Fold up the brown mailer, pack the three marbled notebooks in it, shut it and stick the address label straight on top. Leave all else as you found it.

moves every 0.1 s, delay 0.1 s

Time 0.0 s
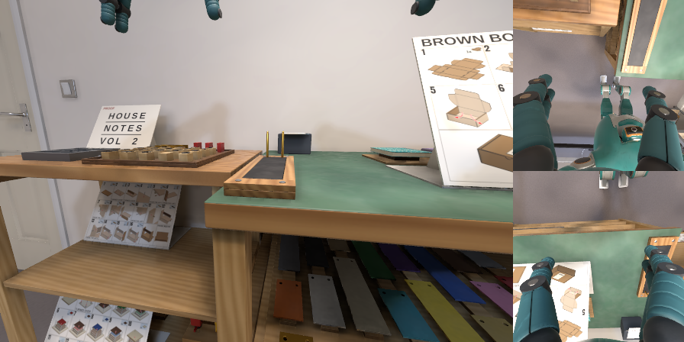C511 R555470297500600501401500516126t500425646i512574647m488574647e615425254 L466460329499600500599501484126t500575645i512426647m488426647e404422293 E510512

hold
R500497500e501503503 L500497500e500502503
R500490499e502505508 L500490499e500503507
R500483499501500500500e502501509 L500482499501500500500e500500508
R500476499e500496509 L500475499e501494507
R499471499501500500500e498491508 L499470498501500500500e503490505
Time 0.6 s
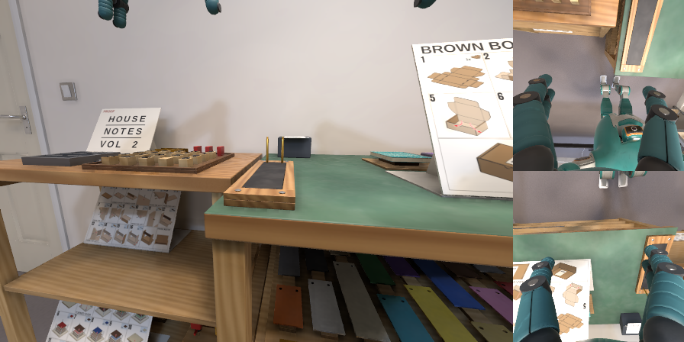C511 R554468296500600502401500516126t500425646i512574647m488574647e615431257 L466458327500600501599501484126t500575645i512426647m488426647e404427295 E510512

R500473499e497488505 L499473499e503487502
R500478499e497487502 L500478499e503485500
R500480499500500499500e497486501 L500479499501500500500e503485499
R500481500e497485499 L500481499e502485498
R500480500501500500500e497485498 L500481500e503483496
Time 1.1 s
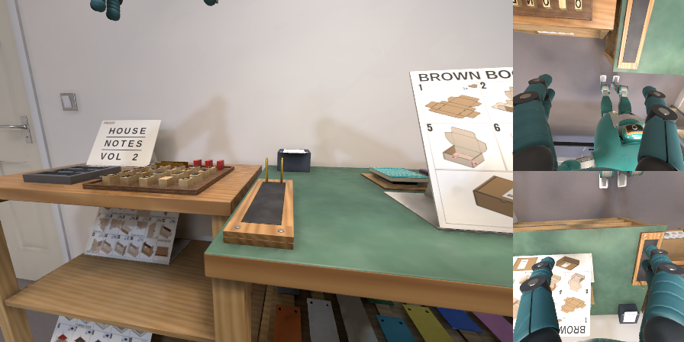C511 R554468294501600502401500516126t500425646i512574647m488574647e613437256 L465458325500600503599501484126t500575645i512426647m488426647e405432293 E510512

R500483500e497487497 L500483500e503484496
R500484500500500500500e496489498 L500484500e504486497
R500484501e495489498 L500484501e505486495
R500489502499500500500e494493498 L501489502499500500500e506489495
R500497503498500500500e494500499 L501498504498500500500e506495496
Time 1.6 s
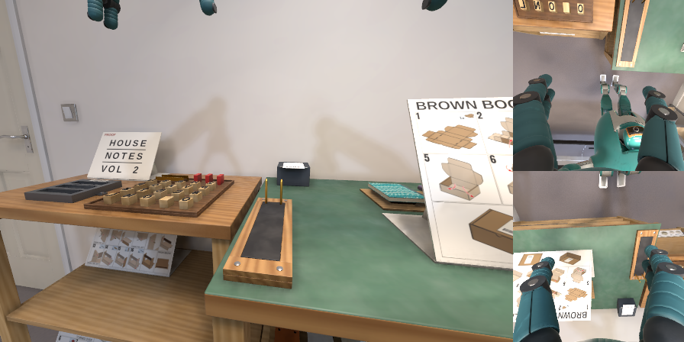C511 R554474293500600502401500516126t500425646i512574647m488574647e611446254 L465464324500600502599501484126t500575645i512426647m488426647e407440289 E510512

R501503503498500500500e496505502 L501504504498500500500e504502500
Re499507503 L500507503
hold
hold
hold
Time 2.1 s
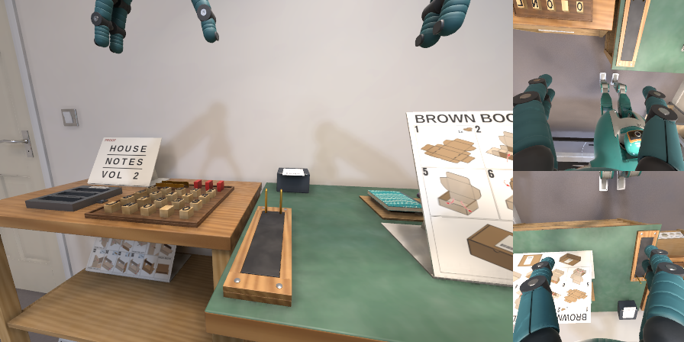C511 R554478293500600500401500517126t500425646i512574647m488574647e610450254 L465468325500600500599500484126t500575645i512426647m488426647e408442289 E510512

hold
B500498500
B500496500
B500494500
B500492500
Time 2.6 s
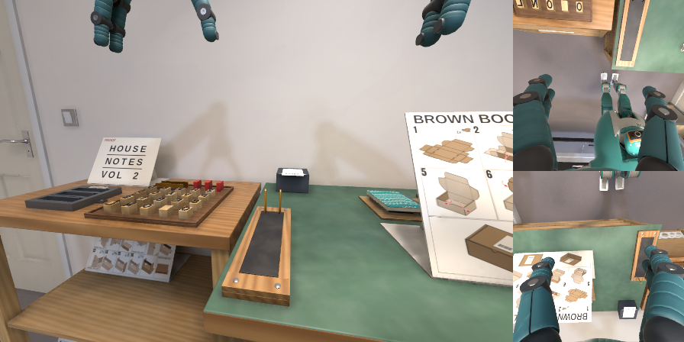C511 R554478293500600500401500517126t500425646i512574647m488574647e610450254 L465468325500600500599500484126t500575645i512426647m488426647e408442289 E510512

B500490500
B500488500
R500500500 B500486500
B500484500
B500483500
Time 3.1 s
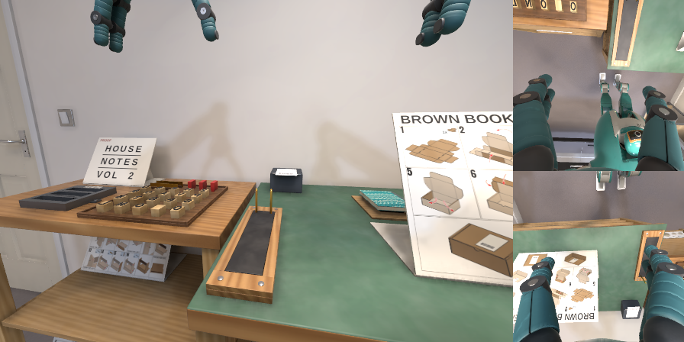C511 R554478293500600501401500517126t500425646i512574647m488574647e609450254 L465468325500600500599500484126t500575645i512426647m488426647e407442289 E510512

B500481501
B501479501
B501477500
B500475500
B500473500
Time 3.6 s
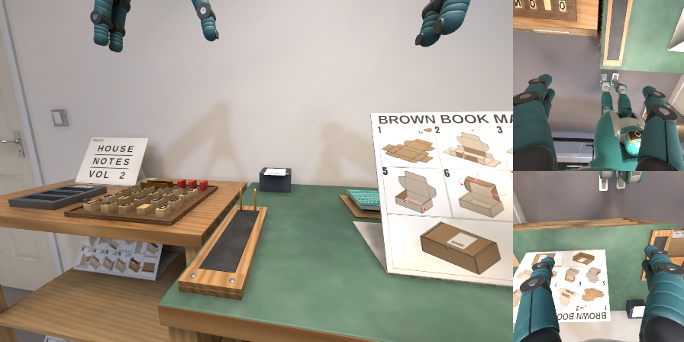C511 R554478293500600500401500517126t500425646i512574647m488574647e610450254 L465468325500600500599500484126t500575645i512426647m488426647e408442289 E510512

B500472500
B500471500
B500469501
B501467501
B501467500
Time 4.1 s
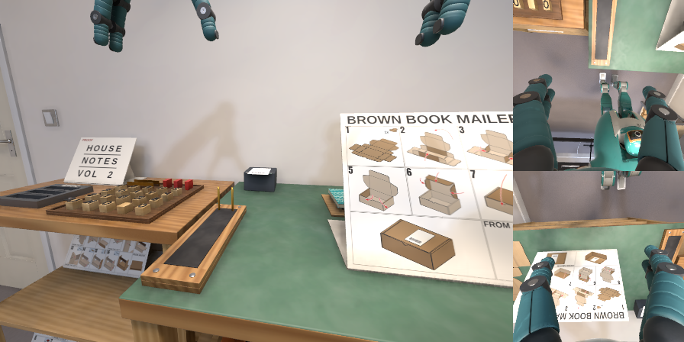C511 R554477293500600501401500517126t500425646i512574647m488574647e608450255 L465468325500600500599500484126t500575645i512426647m488426647e406442289 E510512

B500466500
B500464501
B500463501
B500462500
B500462500
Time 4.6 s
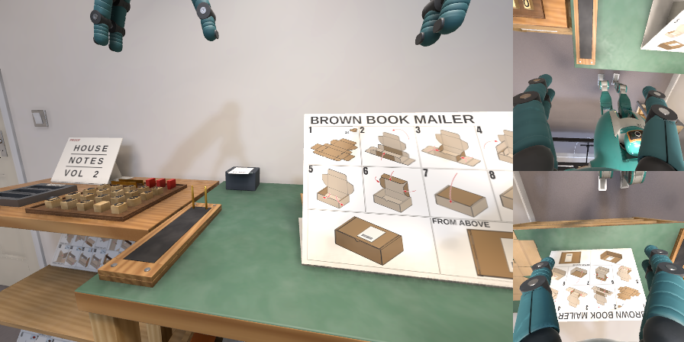C511 R554477293500600501401500517126t500425646i512574647m488574647e610450254 L465468325500600500599500484126t500575645i512426647m488426647e408442289 E510512

B501461501
B501460501
B501459500
B500460500
B500459500
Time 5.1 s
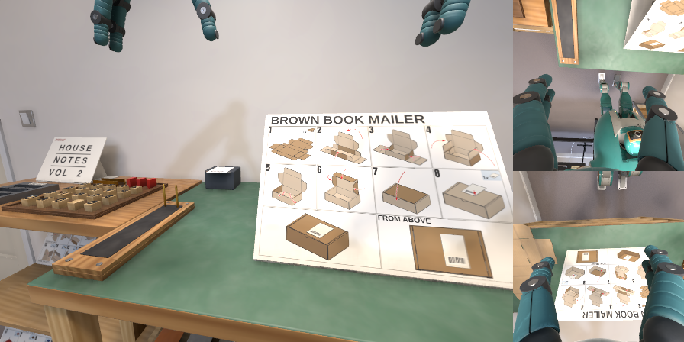C511 R554478293500600501401500517126t500425646i512574647m488574647e610450254 L465468325500600500599500484126t500575645i512426647m488426647e408442289 E510512

B500459501
B500459501
B501459501
B501459500
B500459500
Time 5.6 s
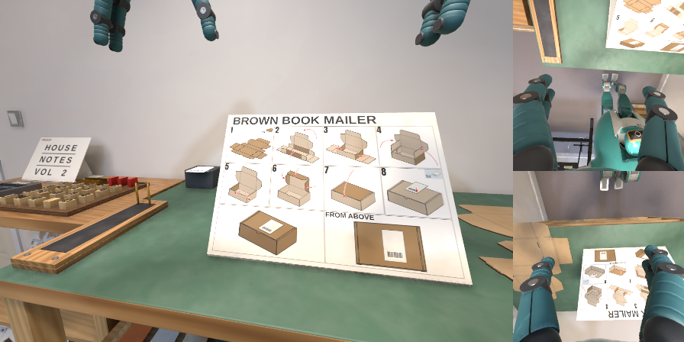C511 R554477293500600501401500517126t500425646i512574647m488574647e608450255 L465468325500600500599500484126t500575645i512426647m488426647e406442289 E510512

B500460500
B500460501
B501461501
B501461500
B500462500
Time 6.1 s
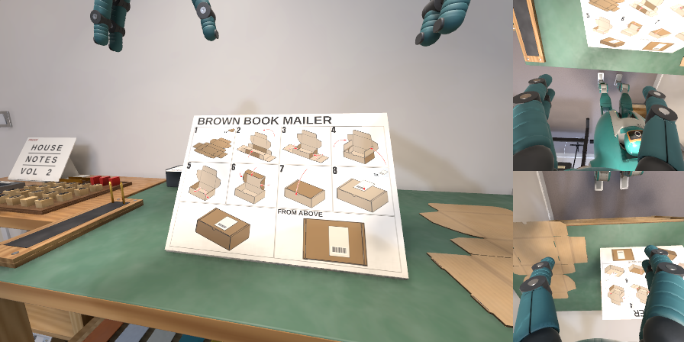C511 R554477293500600501401500517126t500425646i512574647m488574647e610450254 L465468325500600500599500484126t500575645i512426647m488426647e408442289 E510512

B500463500
B500464501
B500465501
B500466500
B501467500
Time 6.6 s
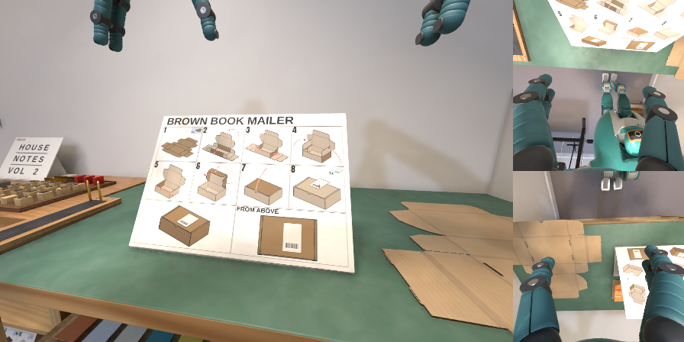C511 R554477293500600501401500517126t500425646i512574647m488574647e610450254 L465468325500600500599500484126t500575645i512426647m488426647e408442289 E510512

B501468500
B500469501
B500471501
B500473500
B500475500
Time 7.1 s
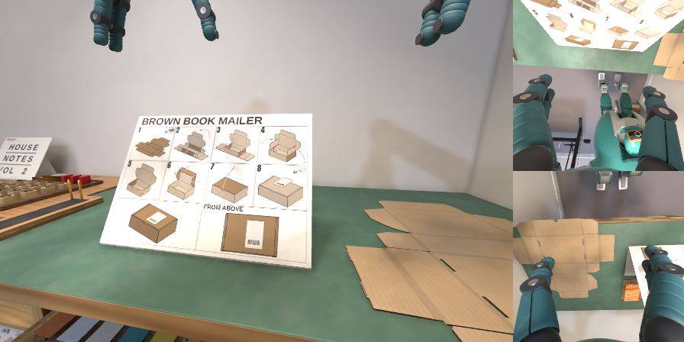C511 R554477293500600501401500517126t500425646i512574647m488574647e610450254 L465468325500600500599500484126t500575645i512426647m488426647e408442289 E510512

B500476500
B501477500
B501479500
B500482501
L499500500 B500484501
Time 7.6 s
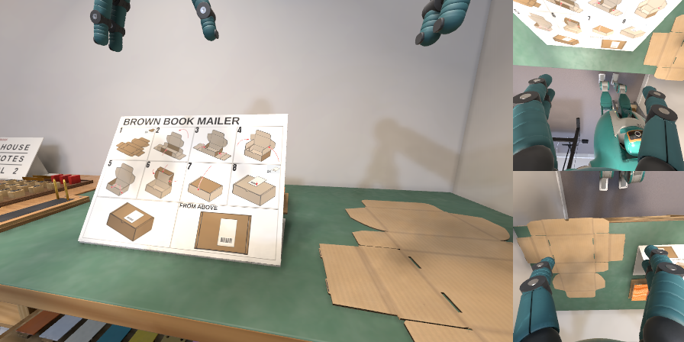C511 R554478293500600501401500516126t500425646i512574647m488574647e610450254 L465468325500600500599501484126t500575645i512426647m488426647e408442289 E510512

B500485500
B500487500
B500489500
B500491500
B500493500
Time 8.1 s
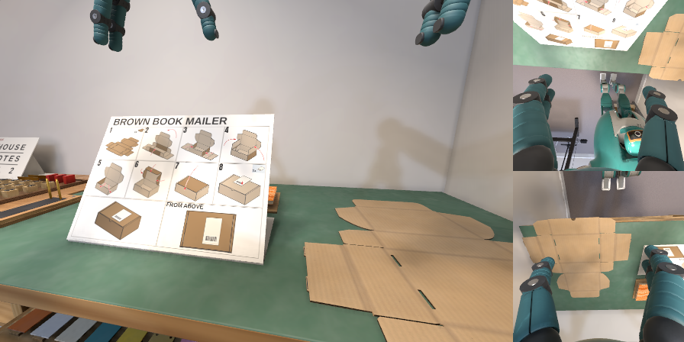C511 R554477293500600501401500516126t500425646i512574647m488574647e609450254 L465468325500600500599500484126t500575645i512426647m488426647e408442289 E510512

B500495500
hold
hold
hold
hold
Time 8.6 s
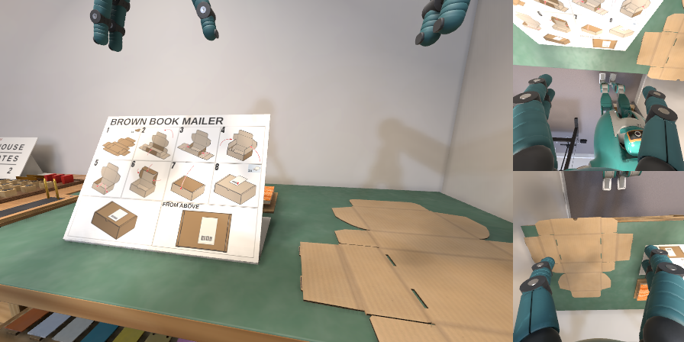C511 R554477293500600501401500517126t500425646i512574647m488574647e610450254 L465468325500600500599500484126t500575645i512426647m488426647e408442289 E510512

hold
hold
E495505
E475525
E448551
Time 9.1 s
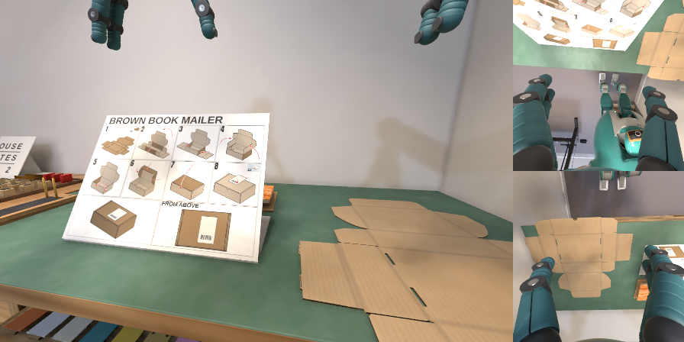C514 R550476296500600501401500511126t500425646i512574647m488574647e608449260 L460467323500600500599500489126t500575645i512426647m488426647e405441284 E507514

E429569
E431567
E453545
hold
hold
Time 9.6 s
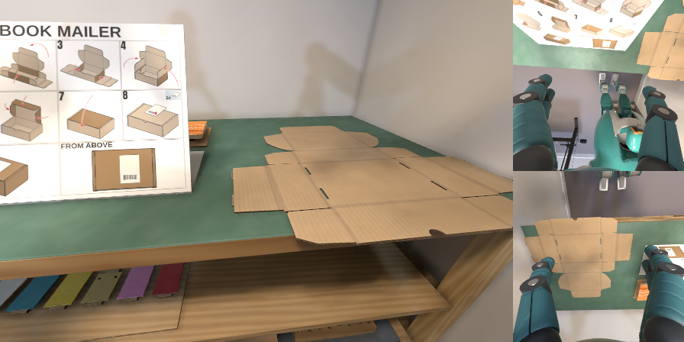C529 R530470308500600501401500484126t500425646i512574647m488574647e596443289 L436461310500600500599500516126t500575645i512426647m488426647e393435257 E491530

hold
hold
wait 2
R500502503t500505500i500495500m500495500 L508507504502506505500e506494502
R501503506t500512500i500488500m500488500e502497498 L516514507503512510500e513487504
R502504507t500511500i500489500m500489500e502495497 L520517509504515513500e516483504
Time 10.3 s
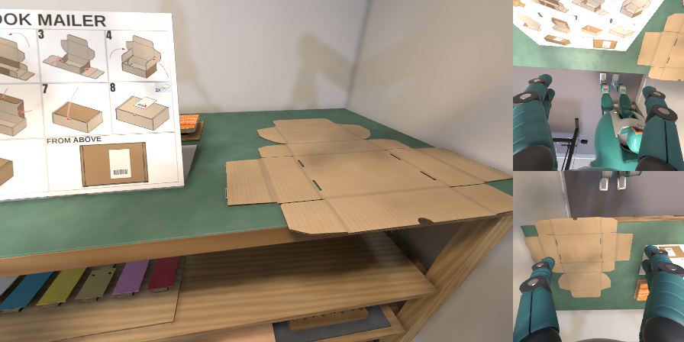C529 R530471310500600501401500483120t500431646i512568647m488568647e596442289 L438464311492600503599507508126t500575645i512426647m488426647e396433258 E491530

R502503507t500510499i500490499m500490499e502495497 L519517509504515513500e517483504
R501503506t500507499i500489499m500489499e502496498 L518516508505514512500e518484504
R501504506t500506500i500489500m500489500e502496498 L518516508505514512500e518489506
R501504507t500506500i500488500m500488500e501497498 L518517509504515512500e518495509
R501503507t500506500i500487500m500487500e501496498 L518517509504515512500
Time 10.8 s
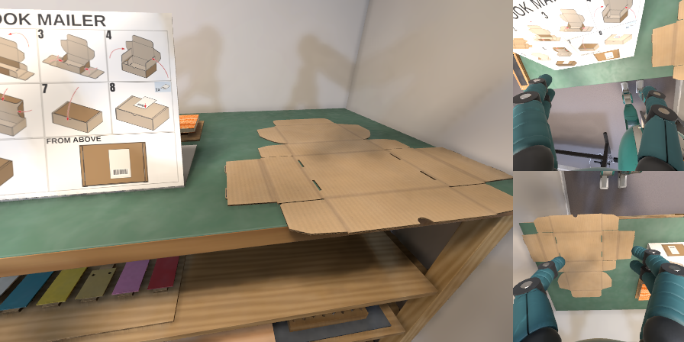C529 R530473313500600501401500484092t500443646i512552647m488552647e596440288 L447471316473595514595529486126t500575645i512426647m488426647e406426261 E491530

R501503507t500508500i500488500m500488500e501496498 L518517508504515512500
R502504507t500508500i500488500m500488500e501497498 L518518508504514512500
R501503507t500509500i500488500m500488500e501496498 L518516508505514512500
R501504506t500509500i500488500m500488500e501496498 L518517508505515512500
R502505506t500509500i500488500m500488500 L518518508504515512500
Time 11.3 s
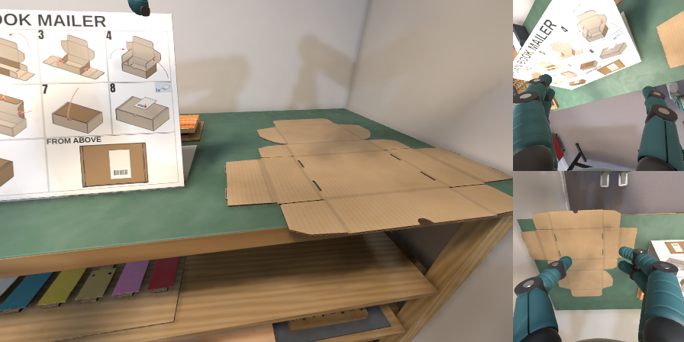C529 R531475317500600501401500484062t500454646i512533647m488533647e596438287 L456481320458586530578551465126t500575645i512426647m488426647e416427268 E491530

R501501507t500511500i500494500m500494500 L518516509504514512500
R501503507t500512500i500495500m500495500 L518518508504514512500
R501504506t500512500i500496500m500496500 L517518508504515512500
R501502504i500499500m500499500 L517517508504515512500
Rt500507498i500493498m500493498 L517517508504515512500
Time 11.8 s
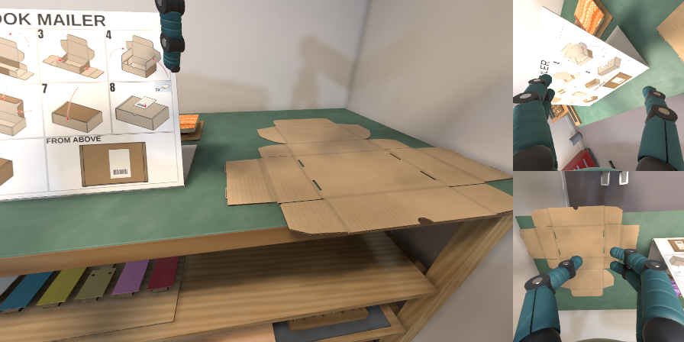C529 R532476320500600501401500484034t500472646i512523647m488523647e596439288 L466490326450571550550571450126t500575645i512426647m488426647e427430273 E491530

Rt500503500i500499500m500499500 L517517508505515512500
Rt500507498i500496499m500496499 L517518508505515512500
Rt500515495i500490497m500490497 L517518509504515512500
Rt500501500i500499500m500499500 L516518510504514512500
Rt500496502i500504501m500504501 L511521513504514511500
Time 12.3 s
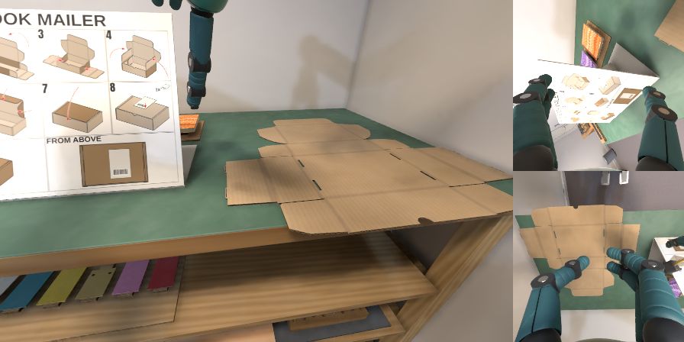C529 R532476320500600501401500484014t500484642i512515644m488515644e596439288 L476499331452554569518583447126t500575645i512426647m488426647e438435276 E491530

Ri500507502m500507502 L506523518504514511500
L496521522503510508500
L487519524501505504500
L480517524
L480514522
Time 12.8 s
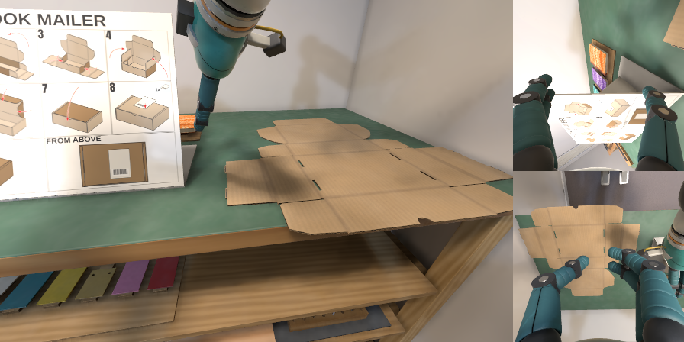C529 R532476320500600501401500484027t500478645i512522646m488522646e596439288 L474509342457546578499586449126t500575645i512426647m488426647e438442279 E491530

L488508513
L496503504
L500500500
hold
hold
L497500500
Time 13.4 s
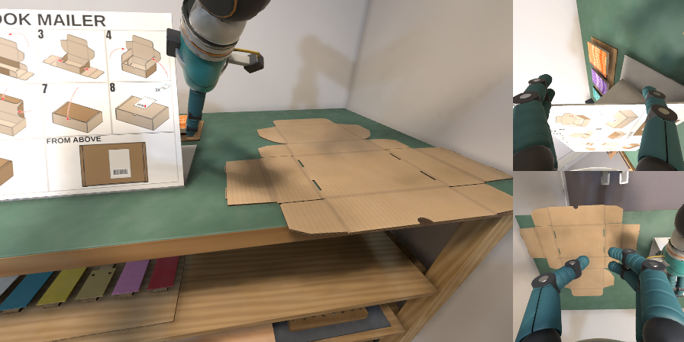C529 R532476320500600501401500484027t500478645i512522646m488522646e596439288 L469512347457546578500586449126t500575645i512426647m488426647e436443279 E491530

L494500499
L492500499
L493500499
L496500499
hold
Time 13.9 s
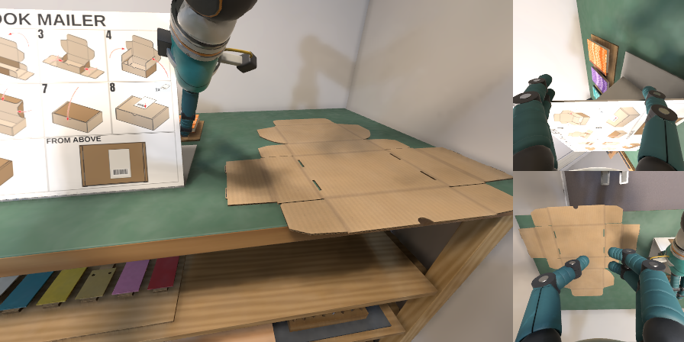C529 R532476320500600501401500484027t500478645i512522646m488522646e596439288 L466512346457546578500586449126t500575645i512426647m488426647e434443278 E491530

hold
L495500499
L490500499
L487500498
L486500498
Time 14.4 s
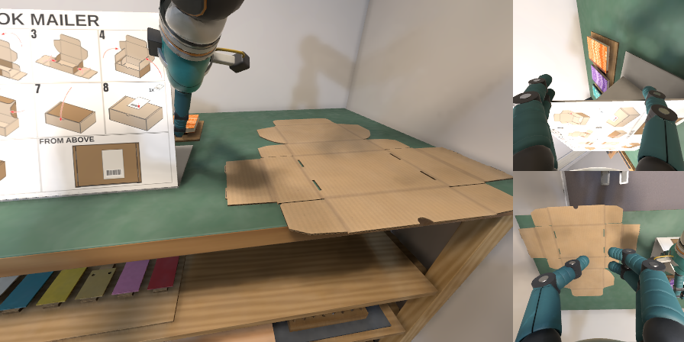C529 R532476320500600501401500484027t500478645i512522646m488522646e596439288 L463512346457546578500586449126t500575645i512426647m488426647e431442278 E491530

L479500497
L471500496
L465500495
L465500495
L465500495
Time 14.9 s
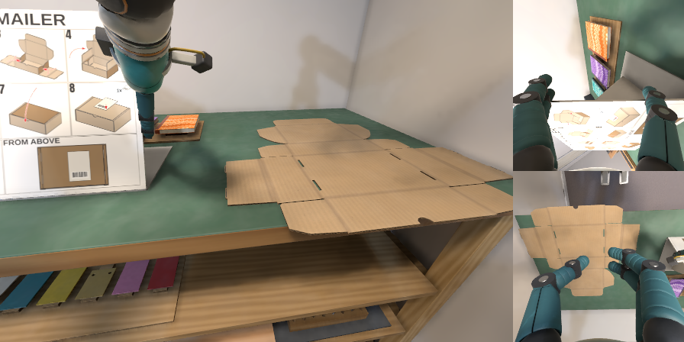C529 R532476320500600501401500484027t500478645i512522646m488522646e596439288 L448512343457546578500586449126t500575645i512426647m488426647e419440274 E491530

L466500495
L466500495
L468500495
L479500497e486496491
L493500499e497497497
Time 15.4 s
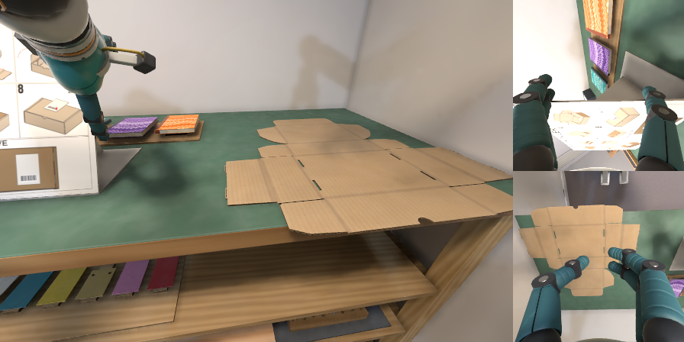C529 R532476320500600501401500484027t500478645i512522646m488522646e596439288 L432512341457546578500586449126t500575645i512426647m488426647e406438268 E491530

hold
hold
L489500500t500496500i500504500m500504500
L478500500t500488500i500512500m500512500
R499500500 L473500500t500488500i500512500m500512500
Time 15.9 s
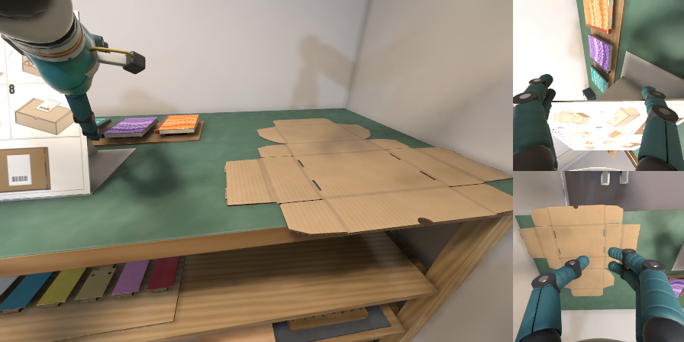C529 R532476320500600501401500484027t500478645i512522646m488522646e596439288 L426512341457546578499586449116t500567646i512435647m488434647e403437266 E491530

L473500500t500490500i500511500m500511500
L474500500t500493500i500511500m500512500
L480500499t500494500i500511500m500512500
L506499497t500495500i500511500m500512500
L535497494t500494500i500511500m500512500
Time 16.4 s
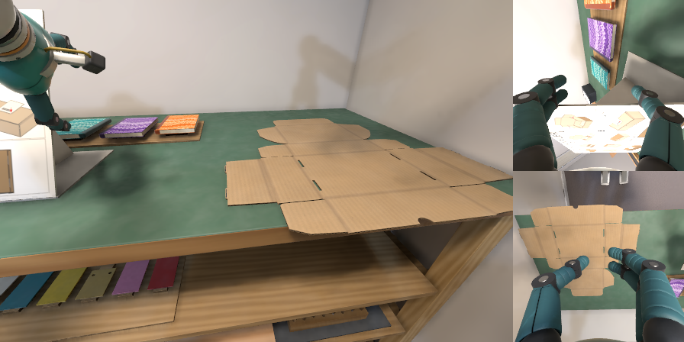C529 R532476320500600501401500484027t500478645i512522646m488522646e596439288 L421512340457546577499586448088t500556646i512451647m488451647e397437261 E491530

L552495493t500493500i500511500m500512500e533496521
L554496492t500492500i500511500m500512500e537496521
L553496492t500491500i500512500m500512500
L548496492t500491500i500512500m500512500
L530498495t500491500i500512500m500512500
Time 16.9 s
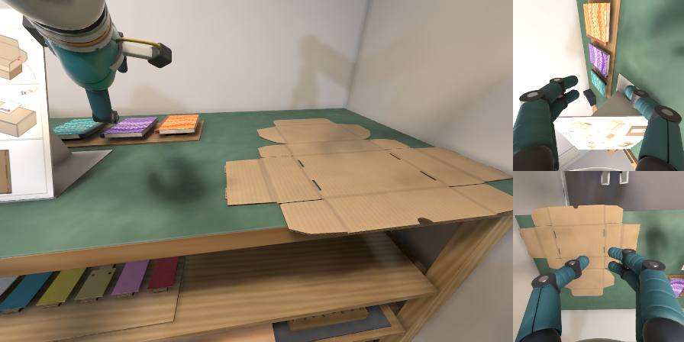C529 R532476320500600501401500484027t500478645i512522646m488522646e596439288 L446510336457546578500586449061t500545646i512466647m488467647e416436271 E491530

Lt500491500i500512500m500511500
Lt500489500i500506500m500505500
L499500500t500488500i500504500m500504500
Lt500487500
Lt500493498i500507498m500507498
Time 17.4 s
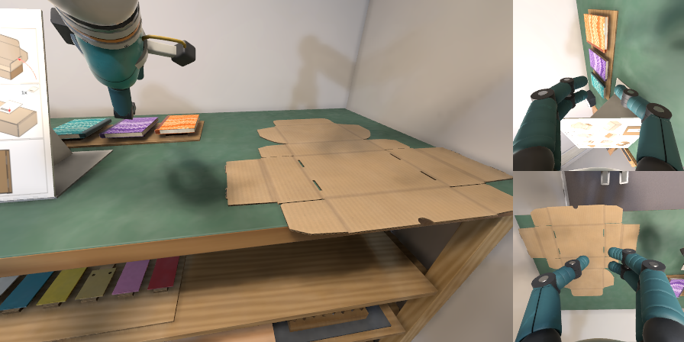C529 R532476320500600501401500484027t500478645i512522646m488522646e596439288 L448510336457546578500586449032t500527646i512477647m488478647e418436272 E491530

Lt500497500i500501500m500501500
L500500501501500499500t500497500
L502500501501499498500
L506501502502498495500t500498500i500499500
L510501503504498492500
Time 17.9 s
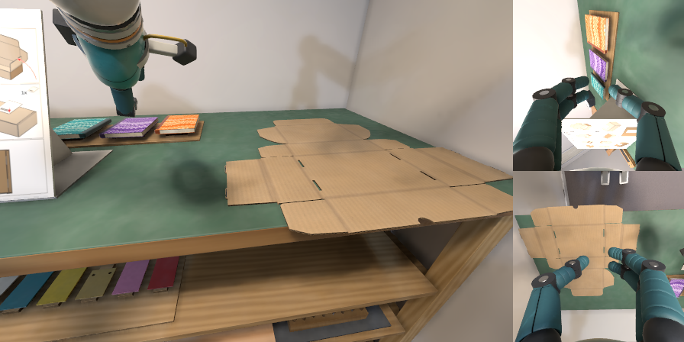C529 R532476320500600501401500484027t500478645i512522646m488522646e596439288 L450510336458546578504587450027t500523646i512478647m488479647e418437273 E491530

L512501503505497489500
L515501504506496487500
L518502505507494484500e506508505
L521502506507493481500
L523501506508492478500
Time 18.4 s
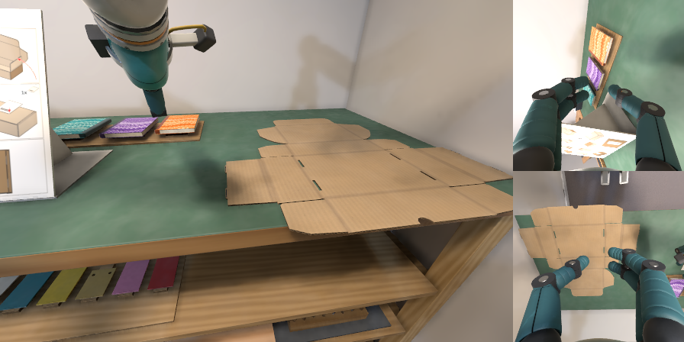C529 R532476320500600501401500484027t500478645i512522646m488522646e596439288 L460510339464548580535586464028t500523646i512478647m488478647e420441275 E491530

L525501506509491475500
L526501506510489473500
L527500506509488471500e507516506
L528500506509487468500e507516505
L528499507509486466500e506519505
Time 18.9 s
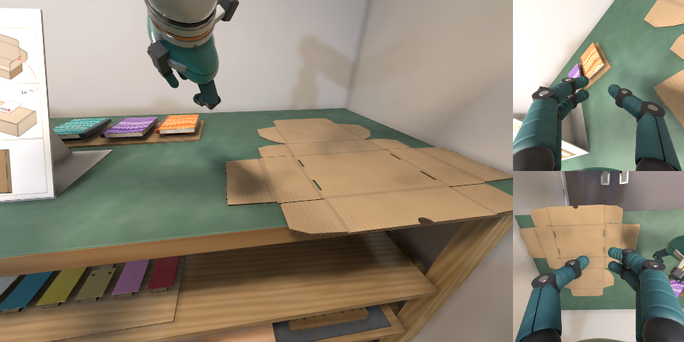C529 R532476320500600501401500484027t500478645i512522646m488522646e596439288 L473511342472551581577563487028t500523646i512478647m488478647e423450278 E491530

L528499507509484464500e506522505
R500501500 L526500507508482462500e507523505
L525498507507481461500
L523498506506479460500
L521498506505477460500
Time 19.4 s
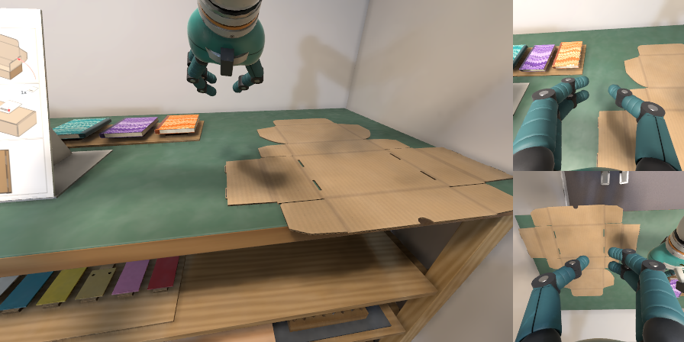C529 R532476320500600501401500484027t500478645i512522646m488522646e596439288 L488510346483556581596489527028t500523646i512478647m488478647e426463280 E491530

L518499507504476460500e508524501
L516500508503475459500e507523500
L513500508503474459500e506524500
L509502508502473460500e506525499
L506502508501473461500
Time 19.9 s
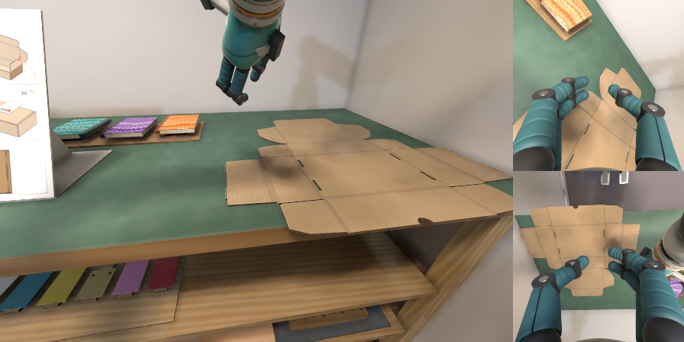C529 R532476320500600501401500484027t500478645i512522646m488522646e596439288 L495511350490563577541432561028t500523646i512478647m488478647e430476281 E491530

L504503508500472462500
L501507508499472464500
L499507508498472466500
L497508507497472468500
L495510506497473470500e504517496
